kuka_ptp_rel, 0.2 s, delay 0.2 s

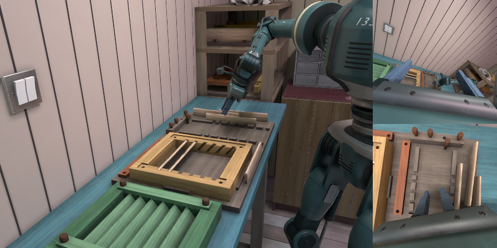R joints 3 88 -31 141 39 -74 79, 325 -366 112, 37 -24 -90, -32 -94 12, 27. L joints 82 43 -8 143 -89 84 67, 284 100 574, 59 -78 -18, -71 -62 35, 110. Torso joints 486. Base. Camera 713 720 529, -19 -90 -38, -97 22 -4

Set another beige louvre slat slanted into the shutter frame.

R: PTP_REL {A1 2.32, A2 5.91, A3 -6.77, A4 -1.33, A5 1.72, A6 8.42, A7 5.24}
L: PTP_REL {A1 -0.12, A2 0.00, A3 -0.01, A4 0.02, A5 -0.07, A6 -0.03, A7 -0.05}
